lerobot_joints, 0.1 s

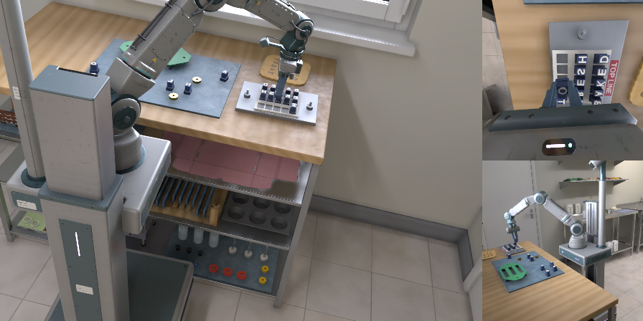R joints 38 42 -13 80 10 66 33, 460 -406 91, -8 10 -99, 99 8 -7, 20. Torso joints 499. Base. Camera -948 -418 971, 76 5 -65, 17 -98 11
{"j1.pos": 37.6, "j2.pos": 41.5, "j3.pos": -12.8, "j4.pos": 80.2, "j5.pos": 9.7, "j6.pos": 66.4, "j7.pos": 33.1, "grip.pos": 18, "t1.pos": 498.7, "forward.pos": 0.0, "left.pos": 0.0, "turn_left.pos": 0.0}

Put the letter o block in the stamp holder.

{"j1.pos": 39.4, "j2.pos": 44.6, "j3.pos": -14.1, "j4.pos": 75.9, "j5.pos": 10.8, "j6.pos": 67.9, "j7.pos": 34.1, "grip.pos": 0, "t1.pos": 498.6, "forward.pos": 0.0, "left.pos": 0.0, "turn_left.pos": 0.0}
